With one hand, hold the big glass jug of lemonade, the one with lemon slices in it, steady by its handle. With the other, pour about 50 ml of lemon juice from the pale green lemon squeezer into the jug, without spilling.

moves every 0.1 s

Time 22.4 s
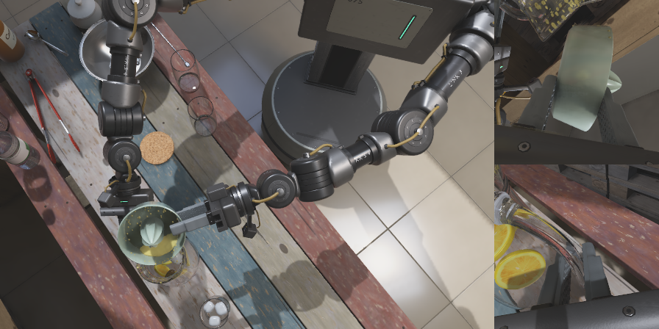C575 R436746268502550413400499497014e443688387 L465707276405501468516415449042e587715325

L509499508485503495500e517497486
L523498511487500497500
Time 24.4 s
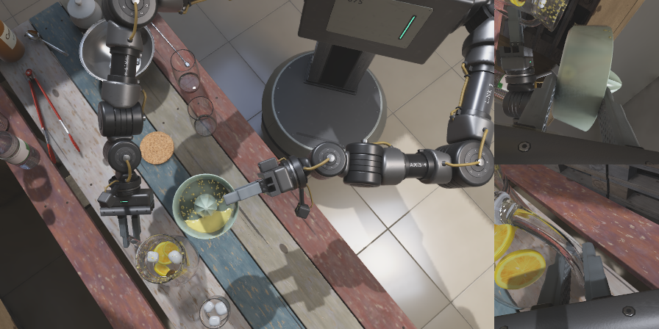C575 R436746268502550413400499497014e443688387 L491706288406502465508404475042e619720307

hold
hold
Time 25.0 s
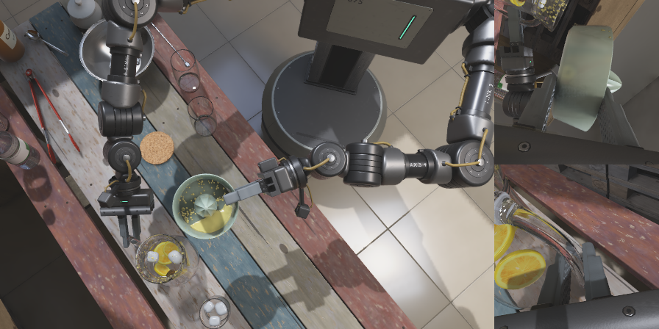C575 R436746268502550413400499497014e443688387 L491706288406502465508404475042e619720307

hold
hold
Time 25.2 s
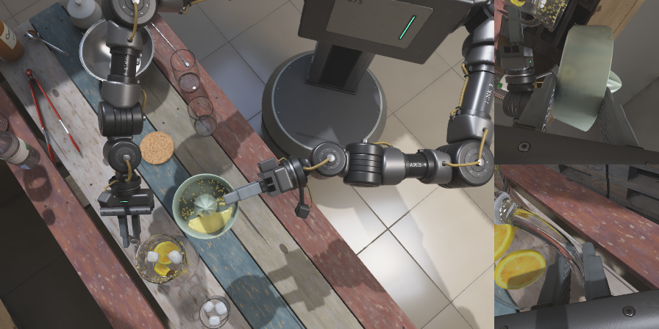C575 R436746268502550413400499497014e443688387 L491706288406502465508404475042e619720307

hold
hold
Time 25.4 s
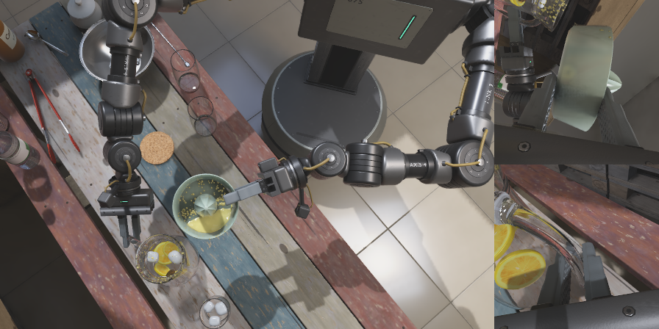C575 R436746268502550413400499497014e443688387 L491706288406502465508404475042e619720307

hold
hold
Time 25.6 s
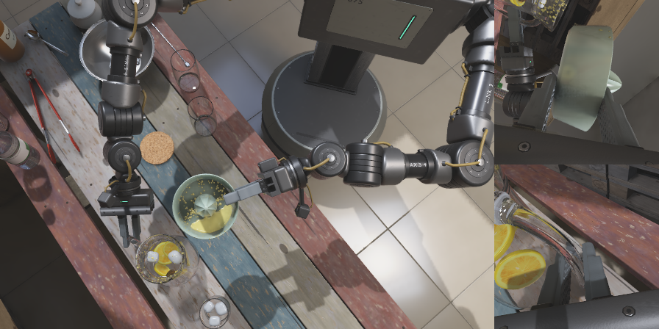C575 R436746268502550413400499497014e443688387 L491706288406502465508404475042e619720307

hold
hold
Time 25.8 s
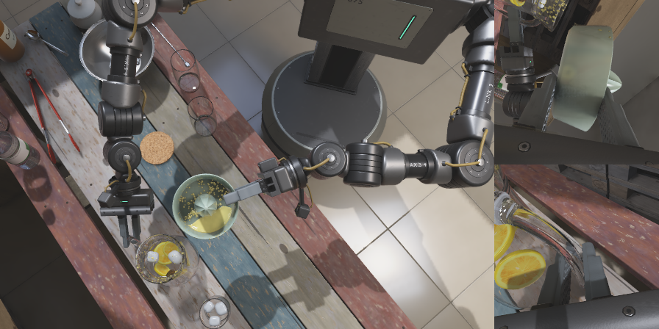C575 R436746268502550413400499497014e443688387 L491706288406502465508404475042e619720307

hold
hold
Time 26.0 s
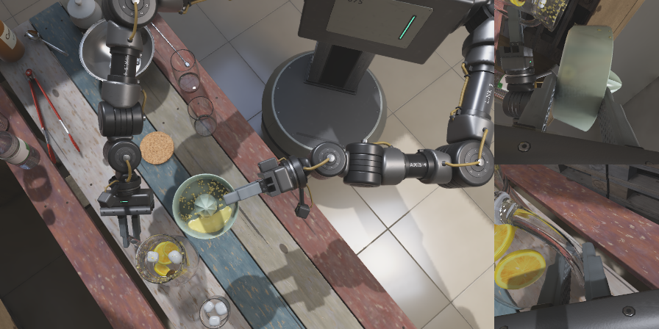C575 R436746268502550413400499497014e443688387 L491706288406502465508404475042e619720307

hold
hold
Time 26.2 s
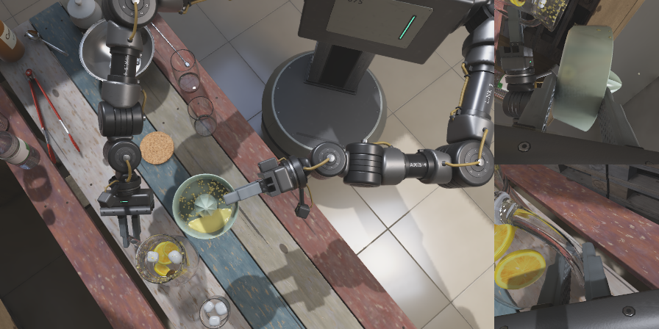C575 R436746268502550413400499497014e443688387 L491706288406502465508404475042e619720307

hold
hold
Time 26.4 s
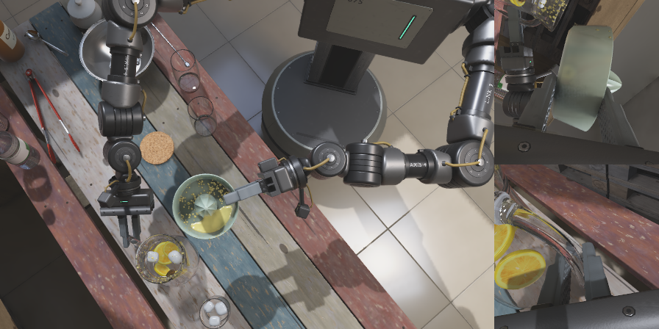C575 R436746268502550413400499497014e443688387 L491706288406502465508404475042e619720307

hold
hold
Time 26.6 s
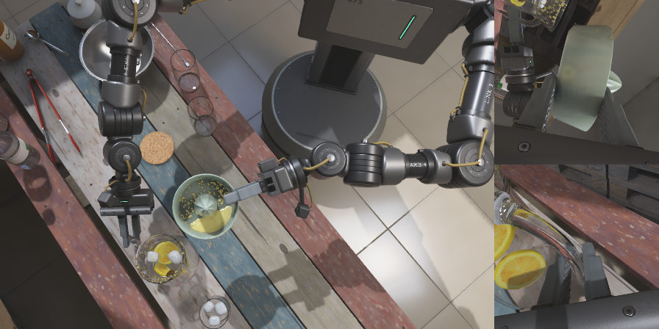C575 R436746268502550413400499497014e443688387 L491706288406502465508404475042e619720307

hold
hold
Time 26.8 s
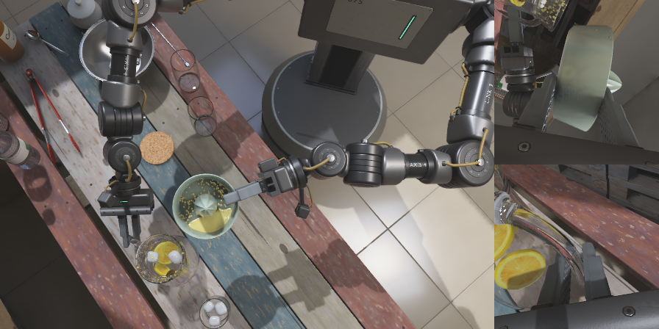C575 R436746268502550413400499497014e443688387 L491706288406502465508404475042e619720307

hold
hold
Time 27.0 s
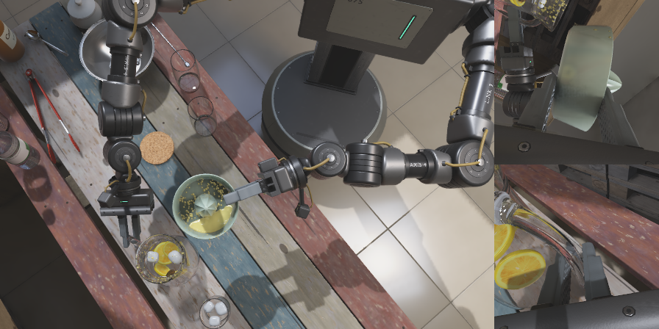C575 R436746268502550413400499497014e443688387 L491706288406502465508404475042e619720307

hold
R501499500500500499518 L504502502499500500500
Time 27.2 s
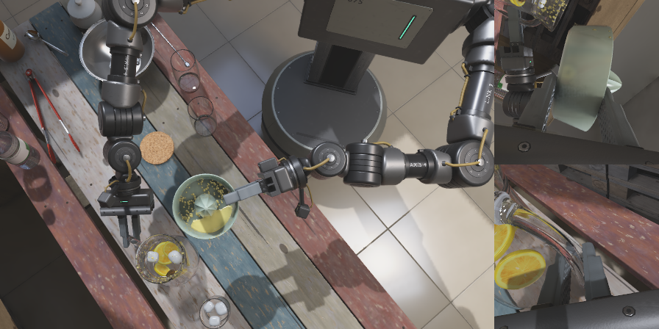C575 R436746268502550413400499497014e443688387 L491706288406502465508404475042e619720307

L509507503498499500500
L515514506497499500500
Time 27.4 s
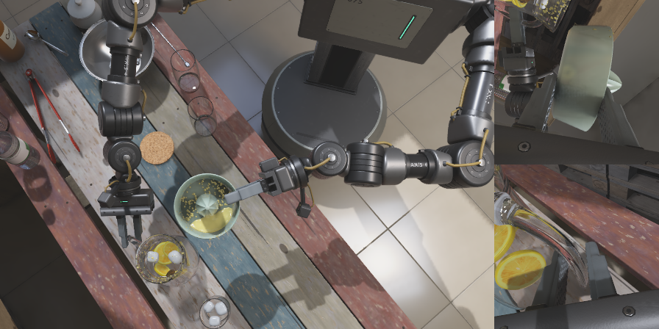C575 R436746268502550413400499497027e443688387 L492708288406502465507403476042e620720307

R501499502 L520519507496499500500
R500497507 L525524509495499499500e526514495
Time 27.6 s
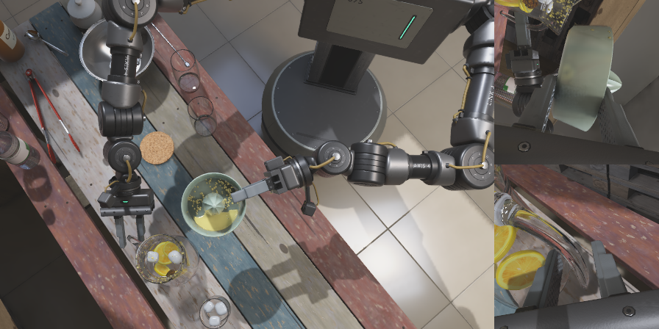C575 R436746268502550413400500497032e443688387 L495711289407501464507403478042e623723306

R499492514 L529528511494498498500e528516496
R499486523 L531529513494498498500
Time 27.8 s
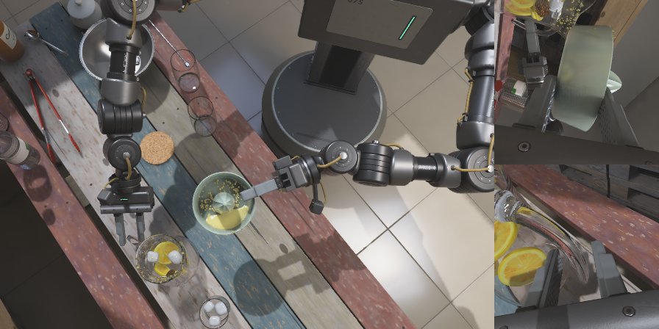C575 R436745270502550413400500497032e442687389 L501716291407501463506402481042e629726305

R502482530501499500500 L531530514494498499500
R513482535503499499500 L531531513494498499500
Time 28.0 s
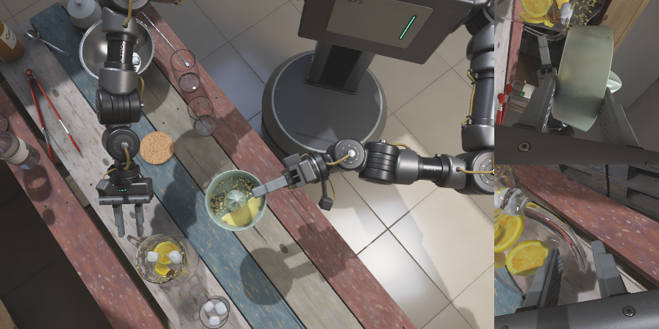C575 R436742275503550413400500497032e440685395 L507722293408501462505401485042e634730305

R526483535506499498500 L531533512494497499500
R542486531510498497500 L530534511494497499500
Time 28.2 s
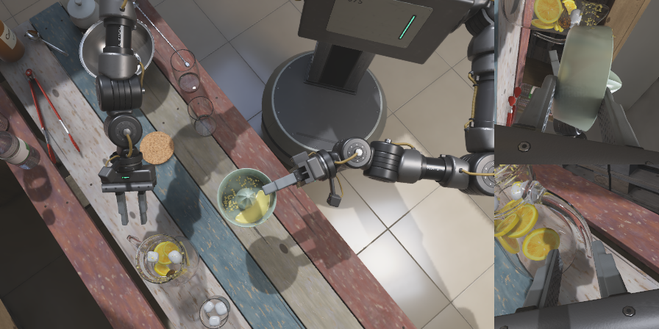C575 R440739282504552415400501497032e439681401 L512728296408500460504401489042e639735306

R551490526512497497500 L528534511494498499500
R557493523513497496500 L526536510495498499500e522527508
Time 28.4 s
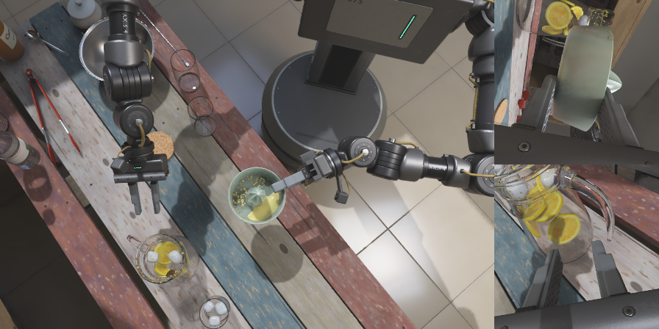C575 R449737287506558419400504495032e440676403 L518735298409500459504400493042e644741307

R557496522513497496500 L523536508495498499500e519526509
R558497520514497496500 L518534507496498499500e515526510
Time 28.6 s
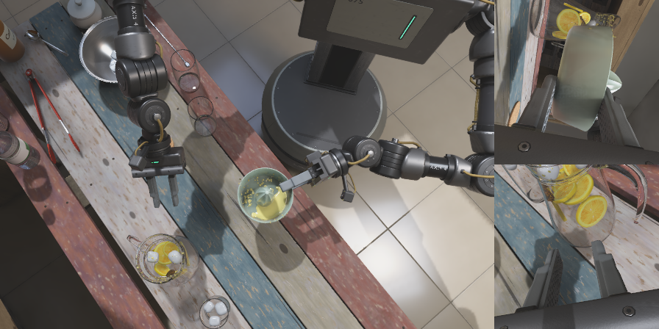C575 R459736291509564424400507494032e442671403 L522742299410499457503400496042e648746308

R558500519514497496500 L513529506496499499500e511525511
R560501517514497496500 L509522503
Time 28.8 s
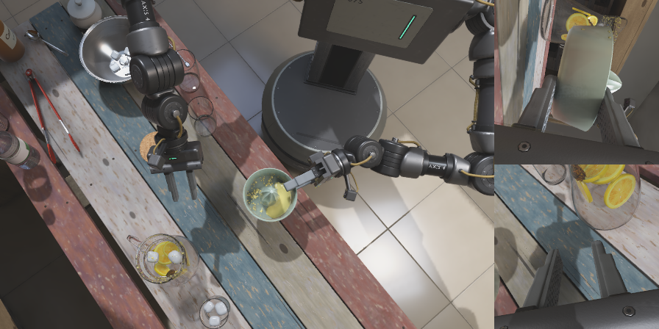C575 R470736294512570430401510493032e446666401 L525748300410499457502400498042e650751310

R559503515514497496500e523480480 L506516502498500500500
R559505514515497496500e521488476
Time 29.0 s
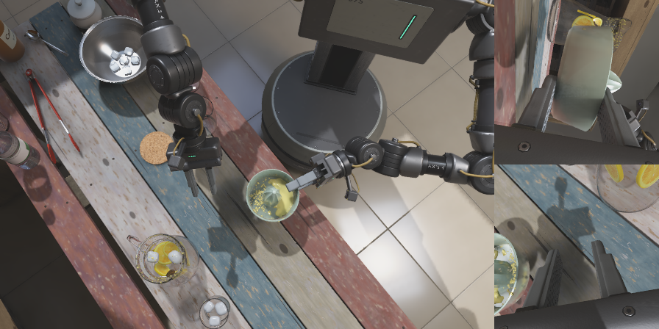C575 R481736297515576437401513492032e450662397 L526751301410499457501400500042e651753312

R558507512514497495500e519495474 L501503501
R550515505512498496500e518500470 L500499500
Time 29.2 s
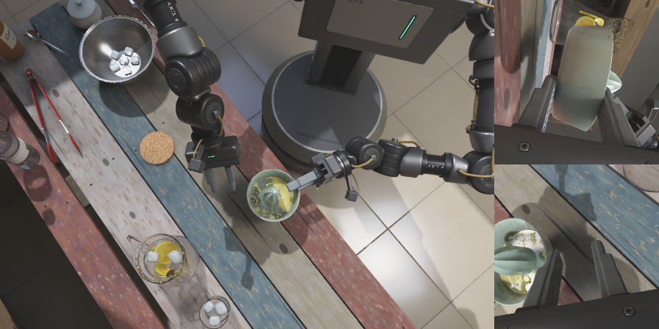C575 R492737299519581444402517492032e454661392 L527752301410499457501400500042e652754312

R539523497508498497500
R525528490
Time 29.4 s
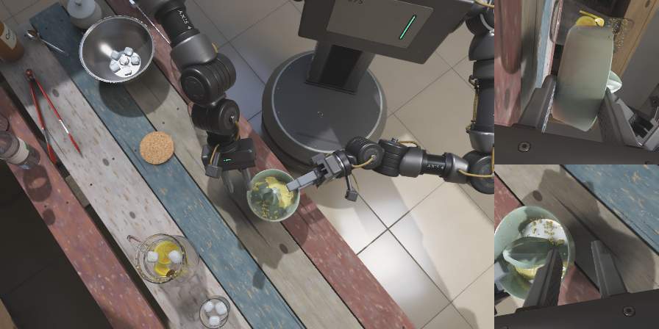C575 R500741299521584450402519492032e457661386 L527752301410499457501400500042e652754312

R514526487502499499500
R506520489
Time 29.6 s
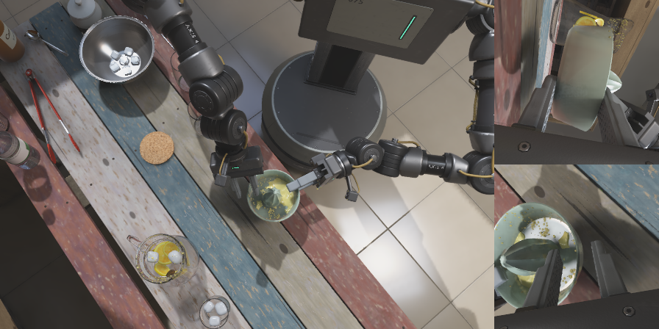C575 R503747297522584451402520491032e459663381 L527752301410499457501400500042e652754312

R503513492e501511488
R502507496
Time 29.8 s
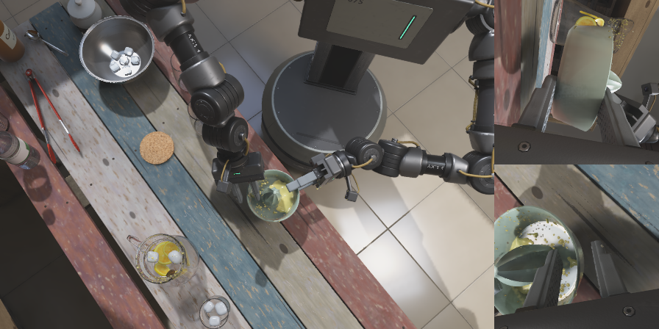C575 R504750295522585451402520491032e460665379 L527752301410499457501400500042e652754312

hold
R500500500
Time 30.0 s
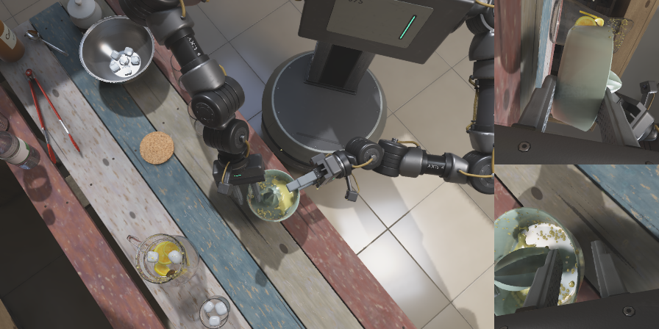C575 R504750294522585451403520491032e459666378 L527752301410499457501400500042e652754312

hold
hold
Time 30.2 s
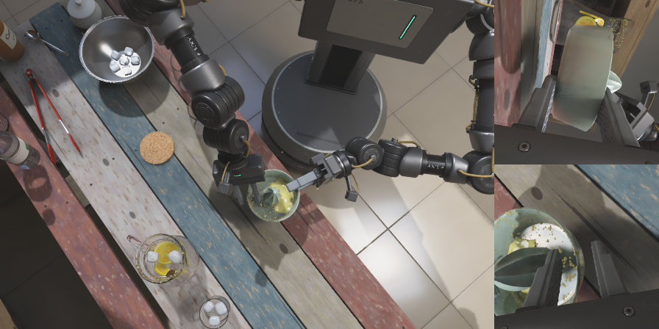C575 R504750294522584451403520491032e459666378 L527752301410499457501400500042e652754312

R500500500500500500468
hold
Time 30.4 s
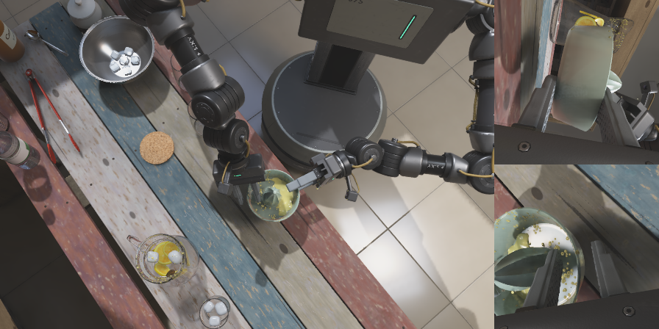C575 R504750294522584451403520491027e459666378 L527752301410499457501400500042e652754312

hold
hold
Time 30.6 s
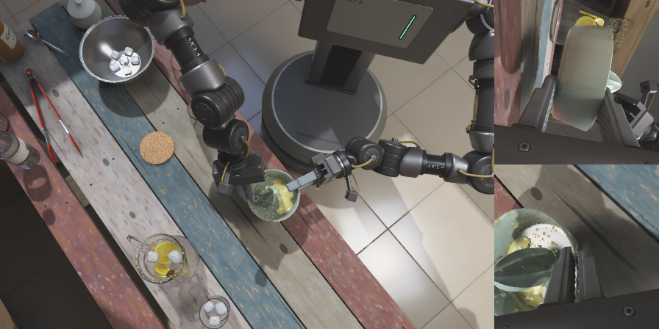C575 R504750294522584451402520491005e459666378 L527752301410499457501400500042e652754312

R501499501
hold
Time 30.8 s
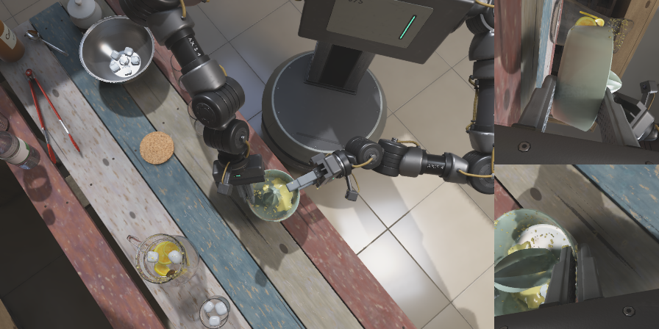C575 R504750294521585451402520492005e460666378 L527752301410499456501400500042e651754312

hold
hold
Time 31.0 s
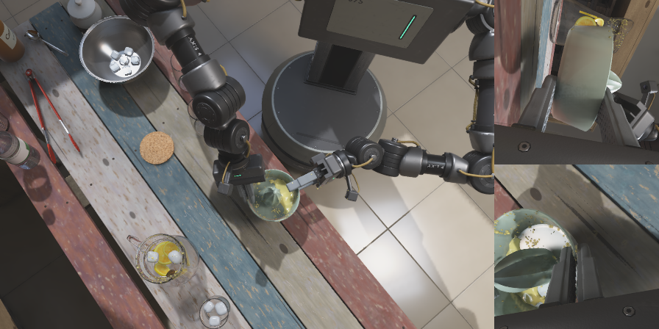C575 R504750294521585451402520492005e460666378 L527752301410499456501400500042e652754312

L500500500500500500528
hold
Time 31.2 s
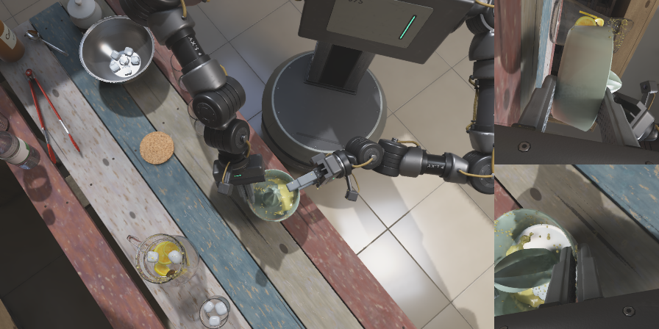C575 R504750294521585451402520492005e460666378 L527752301410499456501400500042e652754312

hold
hold
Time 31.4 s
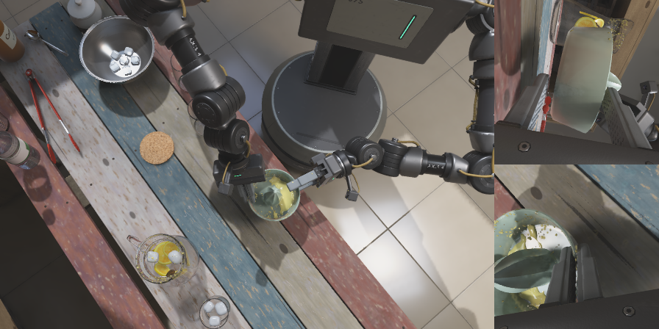C575 R504750295522585451402520491005e460666378 L527752301410499456501400500064e652754312

hold
hold
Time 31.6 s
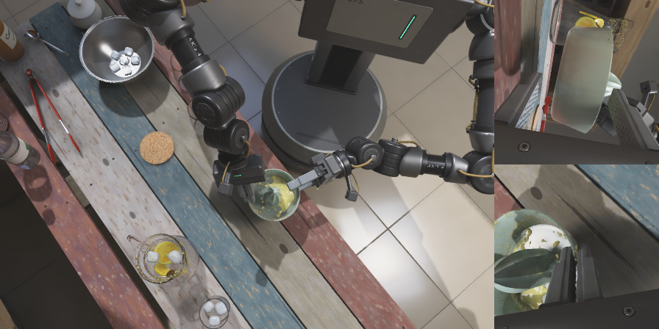C575 R504750294522585451402520491005e460666378 L527752301410499456501400500070e652754312

hold
hold
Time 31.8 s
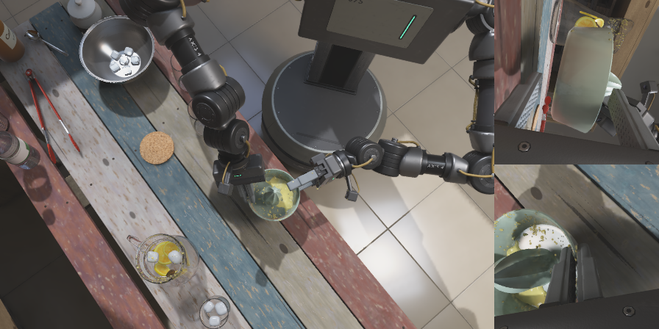C575 R504750294522585451402520491005e460666378 L527752301410499456501400500070e651754312

L501499501
L507499504
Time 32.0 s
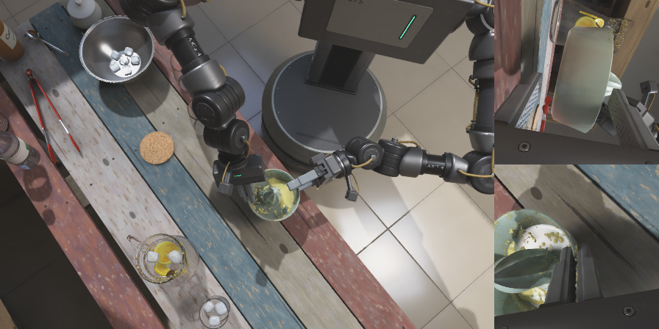C575 R504750294522585451402520491005e460666378 L527752301410499456501400500070e652754312

L514499508
L525500513
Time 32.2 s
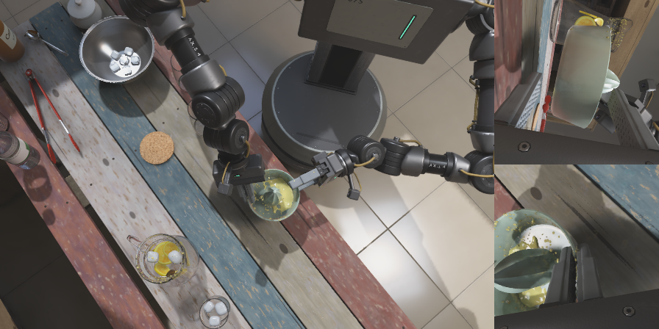C575 R504750294522585451402520491005e460666378 L529752302410499457501400500070e654754312

L532499516
R501503501 L539498519
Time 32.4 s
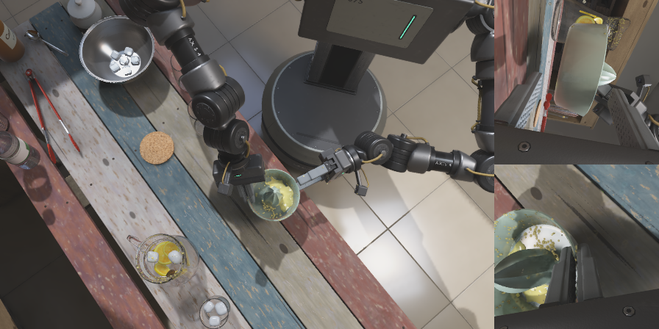C575 R504750294522585451402520491005e460666378 L535752305410499456501400500070e659756313

R501507501 L541496520
R500514501 L540494520e535504510
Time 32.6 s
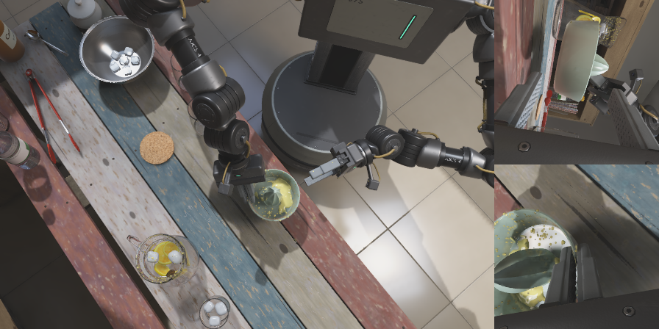C575 R504752295522585451402520491005e460667377 L542751308410499456501400500070e666757315

R500517500 L535492518e531501509
R500519500 L528493515e524500507
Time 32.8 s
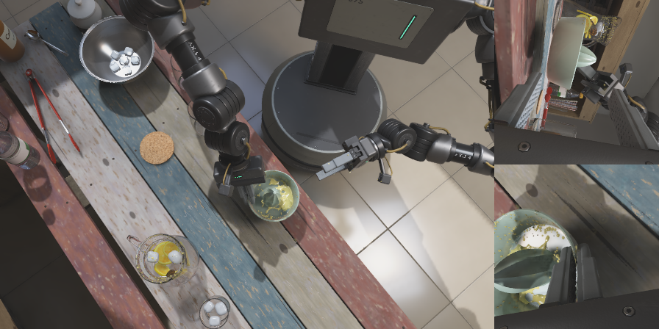C575 R504755295522585451402520491005e459668376 L549750312410499456501400500070e672757317

R501519500 L520495510
R501516501 L511497506
